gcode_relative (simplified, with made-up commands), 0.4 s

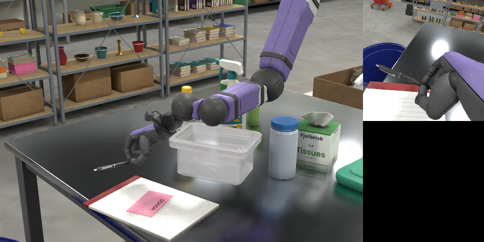R 123 597 79, 2 49 -87, 99 -9 -4, 0, tips 18 38 104, 19 55 104, 6 33 76, -8 29 69, -17 31 62. Base. Camera -1007 1379 705, 71 -61 -34, -65 -76 -1

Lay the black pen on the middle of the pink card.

G91 G1 X-66.2 Y-5.0 Z-14.7 A-6.7 B-1.2 C14.6 S0.0
